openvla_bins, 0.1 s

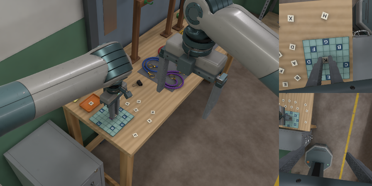R 112 17 679, -6 68 73, 78 48 -39, 128. L -116 97 1205, -6 68 73, -56 58 -59, 18. Camera 989, 6 -68 -73

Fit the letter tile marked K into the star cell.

128 128 128 128 128 128 255 127 129 129 129 129 129 20
